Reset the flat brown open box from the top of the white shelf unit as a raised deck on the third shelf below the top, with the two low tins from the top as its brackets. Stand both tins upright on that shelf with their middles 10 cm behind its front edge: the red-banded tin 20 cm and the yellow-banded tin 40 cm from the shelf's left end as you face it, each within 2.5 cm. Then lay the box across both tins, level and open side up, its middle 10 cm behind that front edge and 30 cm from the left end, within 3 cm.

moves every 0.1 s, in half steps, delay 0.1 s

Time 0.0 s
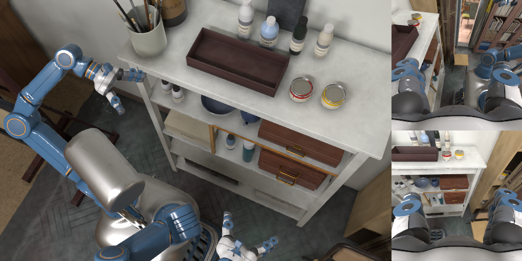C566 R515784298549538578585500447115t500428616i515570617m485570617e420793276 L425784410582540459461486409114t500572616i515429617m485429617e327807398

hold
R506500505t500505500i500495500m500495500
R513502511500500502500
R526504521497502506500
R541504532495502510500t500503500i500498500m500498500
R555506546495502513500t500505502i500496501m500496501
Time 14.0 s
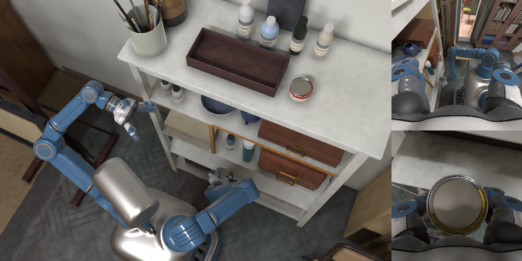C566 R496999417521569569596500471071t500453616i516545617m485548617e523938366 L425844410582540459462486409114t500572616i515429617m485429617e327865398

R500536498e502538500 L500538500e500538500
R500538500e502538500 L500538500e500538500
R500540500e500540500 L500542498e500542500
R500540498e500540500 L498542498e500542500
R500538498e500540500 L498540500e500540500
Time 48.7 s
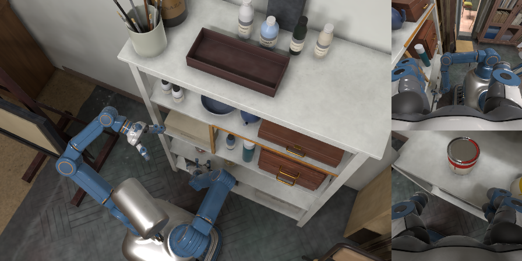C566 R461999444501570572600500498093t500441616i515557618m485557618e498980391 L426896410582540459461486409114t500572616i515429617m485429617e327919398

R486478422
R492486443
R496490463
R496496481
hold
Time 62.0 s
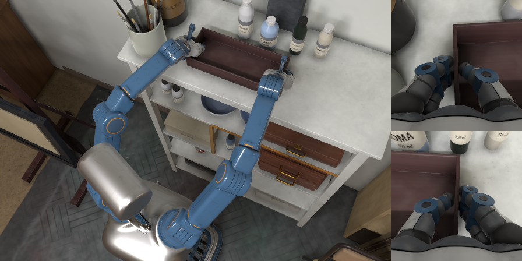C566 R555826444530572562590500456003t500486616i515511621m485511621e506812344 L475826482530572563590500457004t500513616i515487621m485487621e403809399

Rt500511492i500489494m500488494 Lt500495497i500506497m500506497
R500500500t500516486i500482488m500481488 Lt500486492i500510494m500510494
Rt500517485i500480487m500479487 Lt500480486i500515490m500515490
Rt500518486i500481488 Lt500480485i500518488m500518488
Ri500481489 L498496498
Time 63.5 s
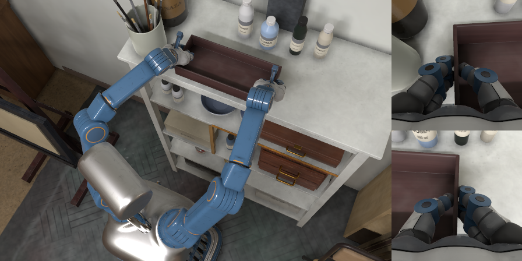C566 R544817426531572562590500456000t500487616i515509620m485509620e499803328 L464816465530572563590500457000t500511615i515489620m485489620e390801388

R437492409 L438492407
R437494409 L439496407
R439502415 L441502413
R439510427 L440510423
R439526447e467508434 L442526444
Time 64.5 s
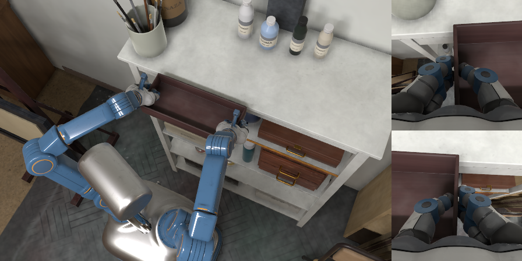C566 R513830396530573561590500456000t500487616i515509620m485509620e477800289 L433829435529572562590501457000t500511615i515489620m485489620e350801363

R443590524496500504500 L443592522494500501500
R447590527496500504500 L447592525496500502500
R449590529496498504500 L451590527494500503500
R448592531494498503500 L451590529494500503500
R448590533493500505500 L450590533494500503500
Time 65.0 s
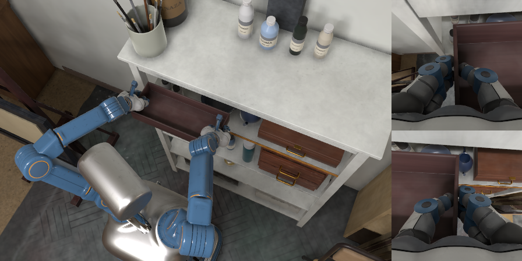C566 R497857404529576558590500456000t500487616i515509620m485509620e478798295 L417857442528576558590500457000t500511615i515489620m485489620e345803359

R448590533495500506500 L448590533494500503500
R448590533496500504500t500519485i500483490m500483490 L450590533494502503500
R448590533494500503500 L450590533494500501500
R448590533493500505500 L450592533492500503500
R450590533495500506500 L452592531494500503500
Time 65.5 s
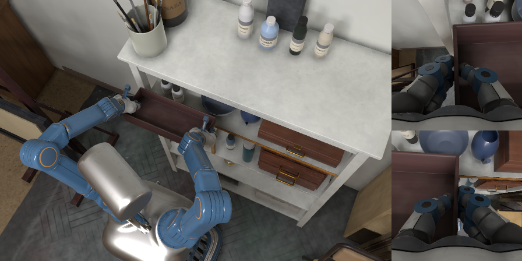C566 R483883413527581553590499456000t500487616i515509620m485509620e490799318 L403882451526580554590500457000t500511615i515489620m485489620e350801365

R459590528496498504500 L461592526496500502500
R470592519e531544602 L472592517496502502500
R487592509498500502500 L489592509
R504594500500500502500 L506594501500500500500
R521596492502500500500 L523596490
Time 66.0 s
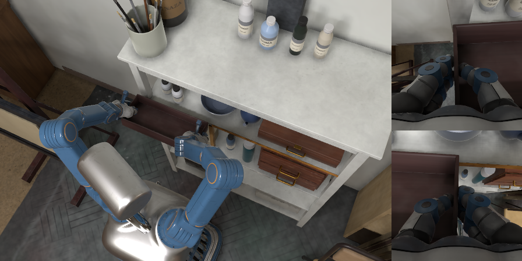C566 R475908418525583550590500456000t500487616i515509620m485509620e500809347 L395908457524583550590500457000t500511615i515489620m485489620e364801383

R534596483504500498500 L534598483504500498500t500483487i500519487m500519487
R538598480e551574550 L540598480
R541598478504500498500 L541600478504500498500
R538600480506500499500 L541602478504502496500
R534602482506498499500 L536604480504502496500
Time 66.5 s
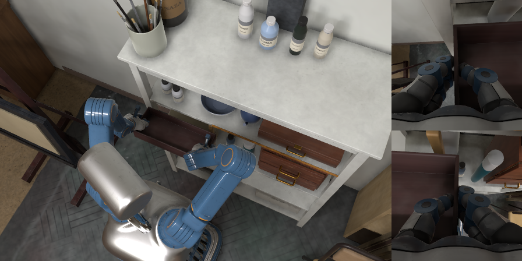C566 R484935414526581552590500456000t500487616i515508620m485509620e511828363 L404935453525581553590500457000t500511615i515489620m485489620e393813407

R530602485504498498500 L532604483504502496500
R528604485504500496500 L530606485504502496500e572620562
R526606487506500497500 L528608487504500496500
R523606488t500520484 L526610487504500496500
R523606488504500496500 L524608486504502496500e539628528
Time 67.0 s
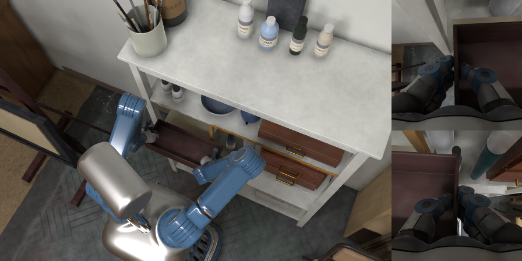C566 R491961411527578556590500456000t500487616i515509620m485509620e522857372 L411961450526578556590500457000t500511615i515489620m485489620e413843425

R523606488504500496500 L524608486504502496500
R524606486504500496500 L524608486504502496500
R524606486504498496500 L526608487504500496500e520618504
R523602488504498496500 L524606486504500496500e519614492
R523596490504500498500 L522600486
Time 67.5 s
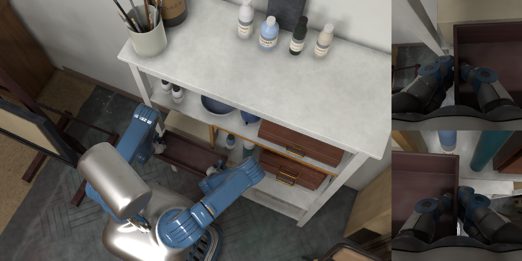C566 R497994408529575559590500456000t500487616i515509620m485509620e524886372 L417993447528575560590500457000t500511615i515489620m485489620e421876430

R519584490504500498500 L521586488504502498500
R515568490 L517570490
R513546493502498498500 L513548491502500496500
R509528495 L511530493500500496500
R506512497500500498500 L507516495
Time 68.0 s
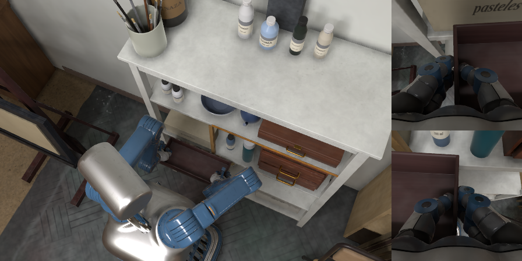C566 R500999406529573562590501456000t500487616i515509620m485509620e522905368 L421999445529572562590501457000t500511615i515489620m485489620e421898427

hold
hold
hold
R504500500 L504502498e509502495
R504508500e502508496 L504508498e509510495
R504518498e504518496 L504520498e502520498
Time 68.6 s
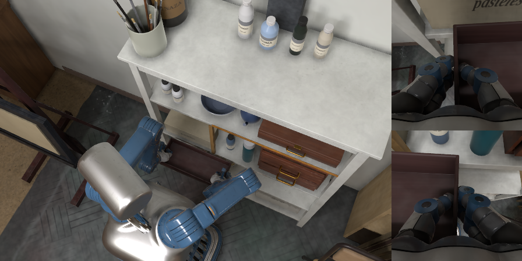C566 R501999406530573562590501456000t500487616i515508620m485509620e522907367 L421999445529573562590500457000t500511615i515489620m485489620e421900426

R504528498m500484491e504528498 L504532496e500532500
R504538498e502536500 L504540496e500540500
R504546498e500544498 L504548496e500548498
R504548498e500546498 L504550496e498550498
R504544498e500544498 L504548496e498546500
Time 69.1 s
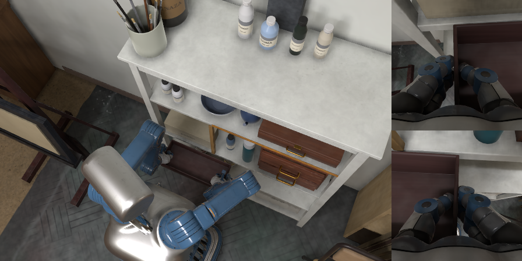C566 R500999406530573562590501456000t500487616i515509620m485509620e522916367 L421999445529573562590500457000t500511615i515489620m485489620e421909426

R504540498e502540500 L506542499e500542500
R504538500e502538500 L504540498e502540500
R504538500e502538500 L504540498e500542500
R504540500e502540498 L504542498e500542500
R504538498e502538498 L504540496e500540500
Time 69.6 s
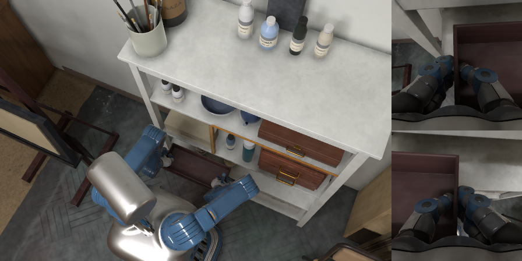C566 R501999406530573562590501456000t500487616i515508620m485509620e522929367 L421999445529573562590500457000t500511615i515489620m485489620e421922426

R502534498e502534500 L504536496e502538500
R504536498e502536500 L506538499e502538500
R504538500e502538498 L506542499e500542500
R504538500e502538498 L504542498e500542500
R502538498e502538500 L504538498e500540500
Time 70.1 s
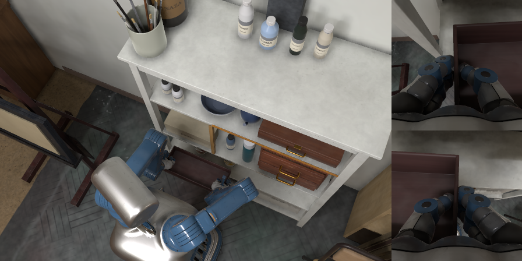C566 R501999406530573562590501456000t500487616i515509620m485509620e522940367 L421999445529573562590501457000t500511615i515489620m485489620e421933426

R502538498e502538500 L504540496e500540500
R504538498e502538500 L504540496e500540500
R504538500t500521483i501484491e502538500 L506540499e502542500
R504540500e502540498 L506542499e502542500
R504536500e502536498 L504540498e502540500
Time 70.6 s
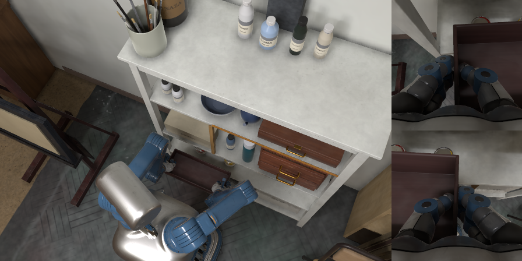C566 R500999406530573562590501456000t500487616i515509620m485509620e522951367 L421999445529573562590500457000t500511615i515489620m485489620e421944426

R504528498e504530500 L504530496e502532500
R504518498e506520501 L504520496e504522502
hold
hold
hold
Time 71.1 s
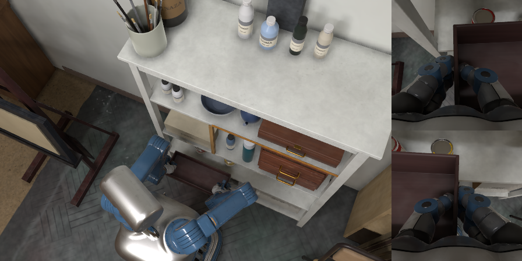C566 R500999406530573562590501456000t500487616i515509620m485509620e522959367 L421999445529573562590500457000t500511615i515489620m485489620e422951426

L504502498
R504500500
hold
R510502505 L510504503
R517506514 L519508512
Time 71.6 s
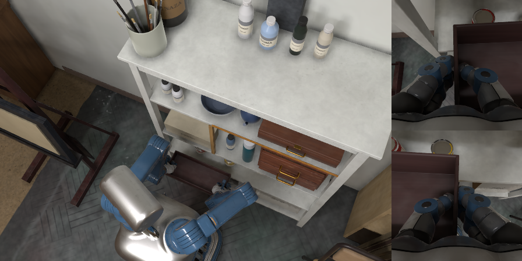C566 R500999406530573562590501456000t500487616i515509620m485509620e522959367 L421999445529573562590500457000t500511615i515489620m485489620e421951426

R529512529 L531516527
R542518543 L542522541
R550524556 L551526554
R554524564 L556526562e509518489
R553520570 L553522570t500484488i501519487m501520487
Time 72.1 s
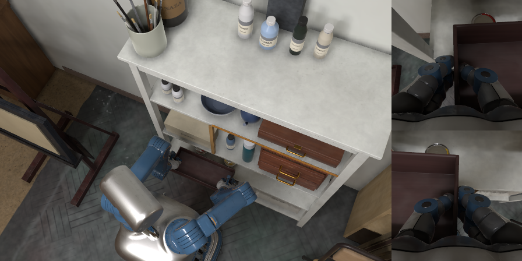C566 R508999415530573562590500456000t500487616i515509620m485509620e521960368 L429999454529573562590500457000t500511615i515489620m485489620e422953425

R550516574502498498500m500485492 L551518572500502498500
R544510575 L545514573
R541506573 L541510569
R537504568500500500500 L537506564
R534504562 L534506560
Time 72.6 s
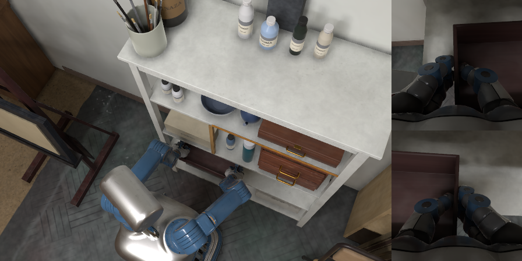C566 R520999435530572562590500456000t500487616i515509620m485509620e514965371 L440999474530572562590500457000t500511615i515489620m485489620e420960424

R529500553 L529504551
R523500545 L526502541
R519498532 L519502530
R512496521 L514502518
R509494511 L509498509
